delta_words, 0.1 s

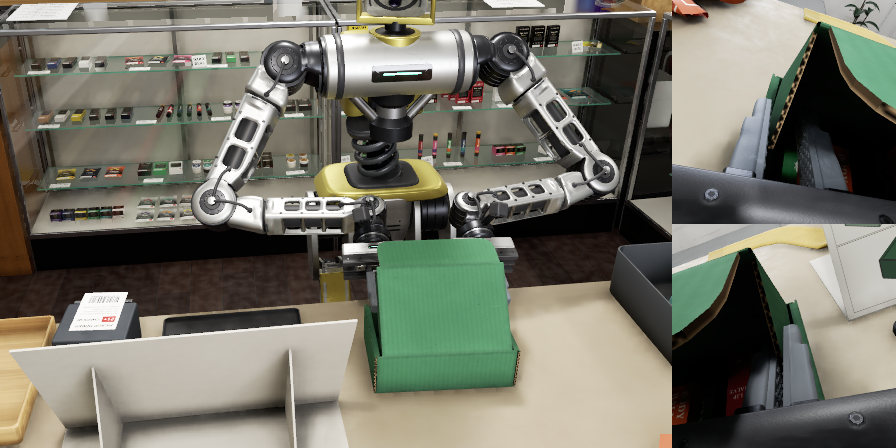R 73 707 1044, 4 30 -95, -100 6 -2, 2. L 275 707 1062, 12 31 -94, -99 -6 -14, 20. Base. Camera 818, 0 47 88, 100 0 0

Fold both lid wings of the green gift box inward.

R down 1 tipaway 0 close 2 L right 3 up 12 away 34 tipaway 1 cw 1 tipright 1 B500500500
